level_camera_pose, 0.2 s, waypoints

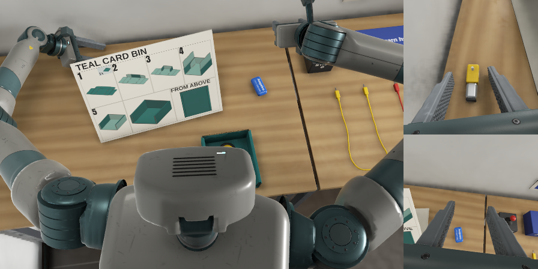R 222 896 635, -7 73 68, 99 0 10, 56. L -341 1260 769, 66 71 25, 35 0 -94, 60. Base. Camera 2096, 0 94 35, 100 0 0
R556724409493573568599500510056 L415815442566571525535500406060 B500500500

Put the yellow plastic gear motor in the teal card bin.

R555724409494573568600500509056 L416819443566570526536500407060
